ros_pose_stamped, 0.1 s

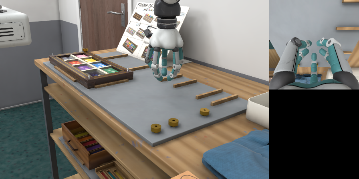R 545 -185 92, 0 1 -100, 58 -81 -1, 34, tips 0 -25 147, 24 -8 147, 15 20 147, -15 20 147, -24 -8 147. Base. Camera -13 -855 369, 51 78 -36, 83 -55 0
pose: {position: {x: 0.5452, y: -0.1853, z: 0.0917}, orientation: {x: -0.952, y: -0.305, z: -0.002, w: 0.004}}
gripper: {position: 0.0343}
thumb: {thumb_x: 0.0000, thumb_y: -0.0255, thumb_z: 0.1466}
index: {index_x: 0.0242, index_y: -0.0077, index_z: 0.1467}
middle: {middle_x: 0.0147, middle_y: 0.0202, middle_z: 0.1470}
ring: {ring_x: -0.0148, ring_y: 0.0201, ring_z: 0.1466}
little: {little_x: -0.0240, little_y: -0.0080, little_z: 0.1470}
base: {forward: 0.0000, left: 0.0000, turn_left: 0.000}

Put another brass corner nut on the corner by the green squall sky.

pose: {position: {x: 0.5453, y: -0.2515, z: 0.0908}, orientation: {x: -0.964, y: -0.267, z: -0.001, w: 0.000}}
gripper: {position: 0.0341}
index: {index_x: 0.0236, index_y: -0.0071, index_z: 0.1464}
middle: {middle_x: 0.0147, middle_y: 0.0201, middle_z: 0.1471}
ring: {ring_x: -0.0148, ring_y: 0.0200, ring_z: 0.1466}
little: {little_x: -0.0241, little_y: -0.0080, little_z: 0.1470}
